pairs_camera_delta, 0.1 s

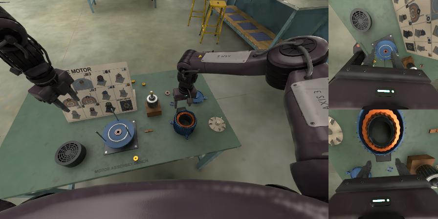R 102 -25 725, 0 57 82, -98 16 -11, 70. L -359 -23 498, 0 57 82, 31 -78 54, 45. Base. Camera 1479, 0 -57 -82

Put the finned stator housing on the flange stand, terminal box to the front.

R: position x=+1 y=+15 z=+22 rotation rx=+0.0 ry=+0.1 rz=+0.0 | L: position x=+0 y=+0 z=+0 | base forward=+0 left=+0 turn_left=+0.0
